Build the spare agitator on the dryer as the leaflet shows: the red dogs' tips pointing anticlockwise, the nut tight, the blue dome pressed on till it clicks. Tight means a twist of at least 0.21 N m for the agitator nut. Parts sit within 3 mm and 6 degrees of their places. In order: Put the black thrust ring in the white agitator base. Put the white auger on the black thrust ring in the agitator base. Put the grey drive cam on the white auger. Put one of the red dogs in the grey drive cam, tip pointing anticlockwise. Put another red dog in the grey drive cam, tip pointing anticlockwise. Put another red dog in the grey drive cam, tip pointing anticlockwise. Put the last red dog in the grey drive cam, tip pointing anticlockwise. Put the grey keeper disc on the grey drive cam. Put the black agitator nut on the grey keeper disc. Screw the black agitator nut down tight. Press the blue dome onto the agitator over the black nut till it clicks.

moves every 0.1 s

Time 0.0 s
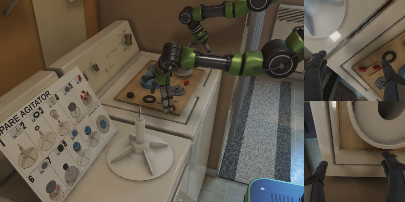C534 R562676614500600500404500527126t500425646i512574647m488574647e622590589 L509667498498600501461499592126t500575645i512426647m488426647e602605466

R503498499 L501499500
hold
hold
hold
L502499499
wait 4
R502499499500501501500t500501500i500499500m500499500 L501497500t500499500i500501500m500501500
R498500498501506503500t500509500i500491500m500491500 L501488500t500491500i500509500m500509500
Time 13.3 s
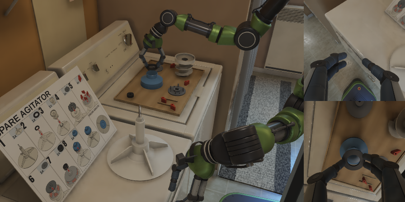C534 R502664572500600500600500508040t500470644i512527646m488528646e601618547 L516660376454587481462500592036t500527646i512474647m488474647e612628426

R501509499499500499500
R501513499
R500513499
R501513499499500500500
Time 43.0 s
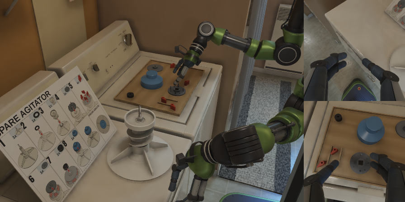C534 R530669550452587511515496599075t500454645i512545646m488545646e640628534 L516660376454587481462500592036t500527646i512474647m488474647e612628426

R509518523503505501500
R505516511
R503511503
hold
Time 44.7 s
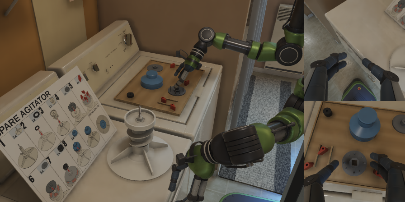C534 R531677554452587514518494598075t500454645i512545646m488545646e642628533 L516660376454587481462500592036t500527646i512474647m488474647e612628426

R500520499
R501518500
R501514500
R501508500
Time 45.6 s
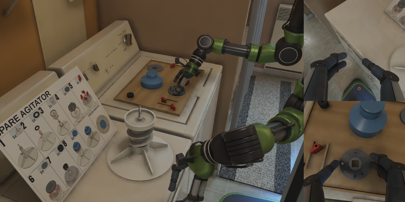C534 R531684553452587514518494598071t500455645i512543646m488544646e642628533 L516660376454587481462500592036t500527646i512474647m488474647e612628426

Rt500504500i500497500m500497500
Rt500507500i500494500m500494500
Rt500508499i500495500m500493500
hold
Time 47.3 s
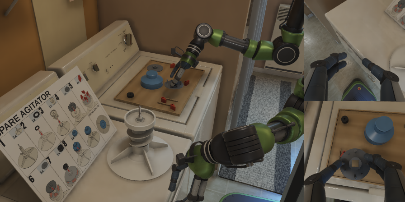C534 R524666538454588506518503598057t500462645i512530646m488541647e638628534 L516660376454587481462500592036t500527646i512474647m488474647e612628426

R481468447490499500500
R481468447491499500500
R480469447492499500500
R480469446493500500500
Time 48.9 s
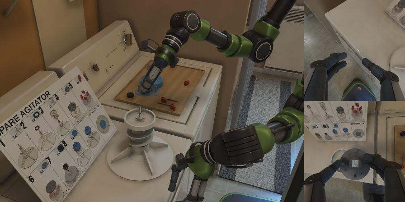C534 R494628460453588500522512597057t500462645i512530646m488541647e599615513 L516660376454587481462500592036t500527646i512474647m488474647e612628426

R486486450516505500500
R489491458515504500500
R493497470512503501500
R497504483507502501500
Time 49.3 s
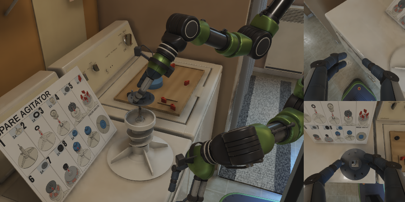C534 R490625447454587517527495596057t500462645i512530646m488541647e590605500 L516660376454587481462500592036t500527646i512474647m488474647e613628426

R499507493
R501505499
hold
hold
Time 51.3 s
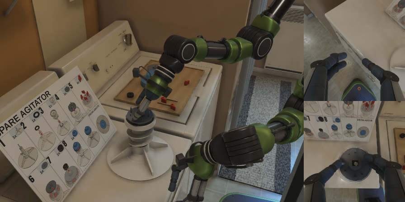C534 R489641445454587520526492596057t500462645i512530646m488541647e591605499 L516660376454587481462500592036t500527646i512474647m488474647e613628426

hold
hold
hold
R501501500
R501503500500500501500
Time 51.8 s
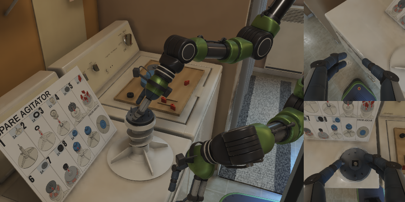C534 R489641446454587520526492596057t500462645i512530646m488541647e591605499 L516660376454587481462500592036t500527646i512474647m488474647e613628426

R501505500
R501505501
R501505501
R502506501
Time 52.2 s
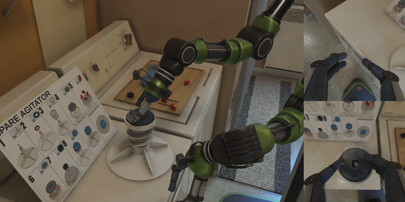C534 R489643445454586520526492596057t500462645i512530646m488541647e591605499 L516660376454587481462500592036t500527646i512474647m488474647e613628426

R502506501
R502506501
hold
hold
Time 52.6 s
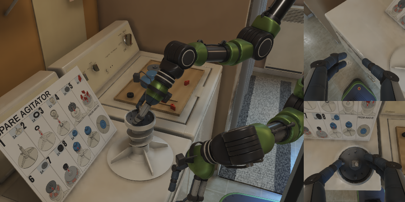C534 R489645445454586520527492596057t500462645i512530646m488541647e592606499 L516660376454587481462500592036t500527646i512474647m488474647e613628426

hold
Rt500506499m500490499
Rt500502500m500497500
Rt500499500i500501500m500501500
R501499501t500498500i500502500m500502500
Rt500497500i500504500m500503500
Rt500496500i500505500m500503500
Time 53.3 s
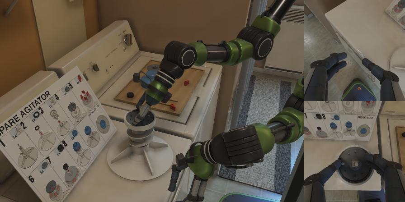C534 R489645445454586520526492596061t500460645i512532646m488544647e592606499 L516660376454587481462500592036t500527646i512474647m488474647e613628426

Rt500497500
Ri500507501m500499500
R502498501m500497500
R502493501i500505500
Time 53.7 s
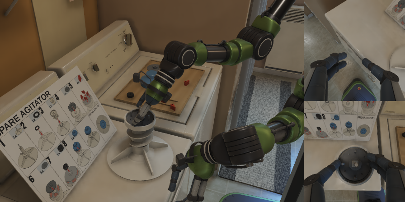C534 R489645446454586520527492596067t500458645i512539646m488544647e592606499 L516660376454587481462500592036t500527646i512474647m488474647e613628426

R502486501
R501478500
R501474501i500501500
R501474501
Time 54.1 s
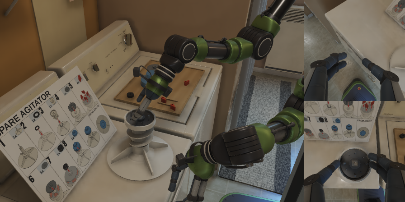C534 R489639445454586520526492596068t500457645i512541646m488543647e591605499 L516660376454587481462500592036t500527646i512474647m488474647e613628426

R501477501i500501501
R501484501
hold
R502497501
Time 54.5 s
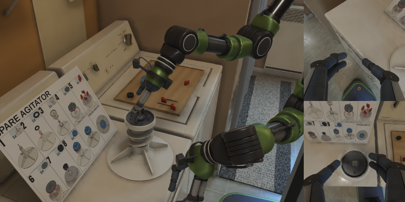C534 R489633446454586520526492596068t500457645i512542647m488543647e590604498 L516660376454587481462500592036t500527646i512474647m488474647e613628426

hold
hold
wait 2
R504494505497500500500t500504500i500496500m500496500
R506488511494501500500t500512500i500488500m500488500
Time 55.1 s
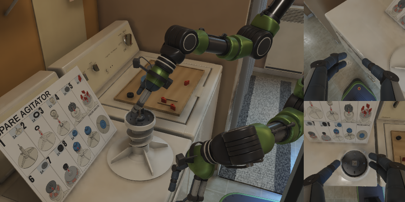C534 R489633446454587519526493596067t500457645i512541647m488542647e590604498 L516660376454587481462500592036t500527646i512474647m488474647e613628426

R511487522488501501500t500512500i500488500m500488500
R515489532483501501500t500512500i500488500m500488500
R521493545480502501500t500503500i500498500m500498500
R524497553479503500500t500506499i500495499m500495499
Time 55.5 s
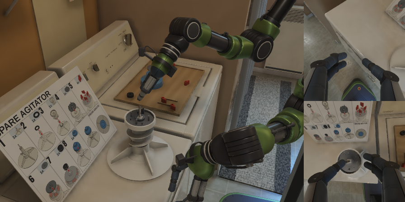C534 R494629455453588504528510595042t500471645i512529647m488530647e596612508 L516660376454587481462500592036t500527646i512474647m488474647e613628426

R527503558482504500500t500501500i500499500m500499500
R527509561485505499500t500504499i500496499m500496499
R528514561490506499500t500500501i500499500m500498500
R527517561493506498500t500502500i500498500
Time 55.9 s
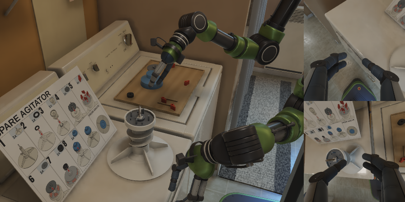C534 R503632475453588490533528590037t500473645i512527646m488527646e610622522 L516660376454587481462500592036t500527646i512474647m488474647e612628426

R527520560495506498500t500499500i500500501
R527521560497507498500t500499500
R527522560499507498500
R527522560501507498500
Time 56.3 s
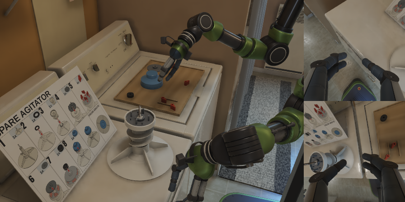C534 R512639496454588489541532586037t500472645i512527647m488526646e625626530 L516660376454587481462500592036t500527646i512474647m488474647e612628426

R526522559502508498500i500500499
R526523559503508498500
R526523559504508498500
R526524558505508498500
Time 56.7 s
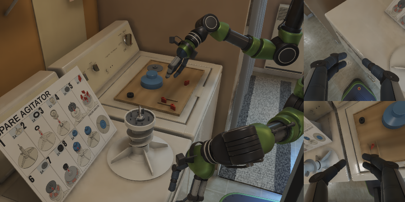C534 R521647517455589495549529582037t500472645i512526646m488526646e637628533 L516660376454587481462500592036t500527646i512474647m488474647e612628426

R526524558506509497500
R526524558507509496500
R526524557509509496500
R526525557510509496500
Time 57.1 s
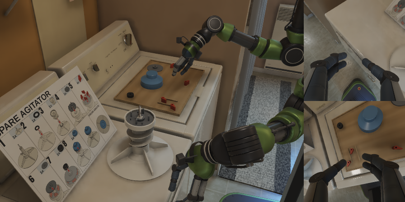C534 R530656537459591506558521579037t500472645i512527646m488526646e646628532 L516660376454587481462500592036t500527646i512474647m488474647e612628426

R526526556512510495500
R526526555514511494500
R525525552516511493500
R523524548517511493500
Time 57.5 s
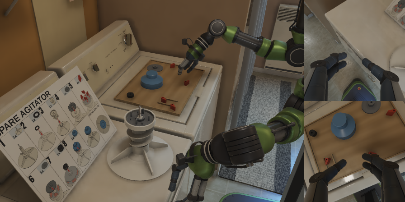C534 R539665557467591525568505573037t500472645i512527646m488526646e651628530 L516660376454587481462500592036t500527646i512474647m488474647e612628426

R519522541517509493500
R515520533515508494500
R510518521510505496500
R506517510
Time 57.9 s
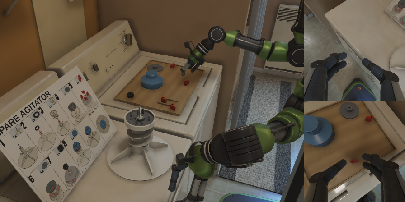C534 R544672570477587543575488565037t500472645i512527646m488526646e652628530 L516660376454587481462500592036t500527646i512474647m488474647e612628426

R503512503
hold
hold
hold
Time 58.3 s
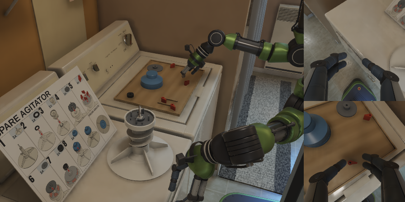C534 R545675570478587544575486565037t500472645i512527646m488526646e653628529 L516660376454587481462500592036t500527646i512474647m488474647e612628426

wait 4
R501500500
hold
hold
R499506499501498500500
R498512499501495500500
R498518499
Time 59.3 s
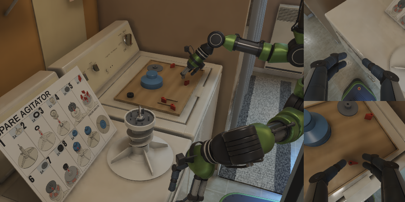C534 R544677570477587544574486566037t500472645i512527646m488526646e652628530 L516660376454587481462500592036t500527646i512474647m488474647e612628426

R500520500500496500500
R500518500500498501500
R501514500
R501508500
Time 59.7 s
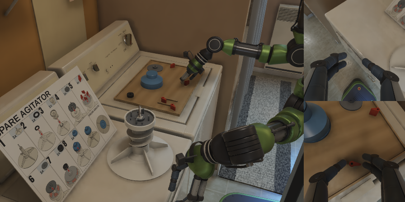C534 R544684570475586544571486569037t500472645i512527646m488526646e652628530 L516660376454587481462500592036t500527646i512474647m488474647e612628426

hold
hold
hold
Rt500504500i500497500m500497500
Rt500511500i500489500m500490500
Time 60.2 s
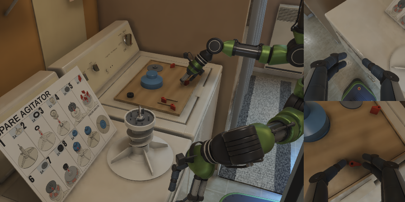C534 R544685570475586544571486569036t500473645i512526646m488526646e652628530 L516660376454587481462500592036t500527646i512474647m488474647e612628426

Rt500503500i500498500m500498500
Rt500502500i500499500m500498500
Rt500501500i500499500
Rt500505499i500496500m500496500
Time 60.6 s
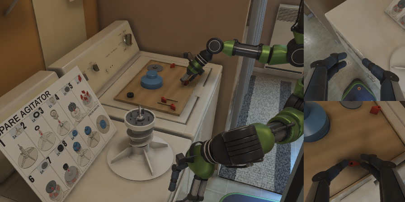C534 R544685570475586544571486569027t500478645i512522646m488522646e652628530 L516660376454587481462500592036t500527646i512474647m488474647e612628426

Rt500508498i500494499m500494499
Rt500509497i500494498m500492498
hold
Ri500496499m500491497
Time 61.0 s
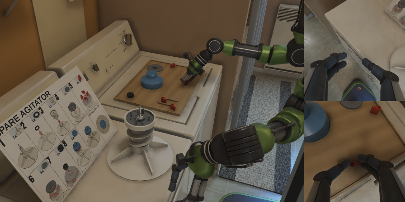C534 R544685570475586544571486569020t500482644i512515645m488522647e652628530 L516660376454587481462500592036t500527646i512474647m488474647e612628426

Ri500498500m500490497
hold
hold
R501489500
R501479498499500500500
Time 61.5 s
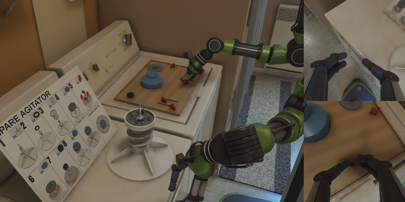C534 R544683570475586544571486569019t500482644i512514645m488522647e652628530 L516660376454587481462500592036t500527646i512474647m488474647e612628426

R497470489495498502500
R493468478490496504500
R488468466485493505500
R485470457483491506500
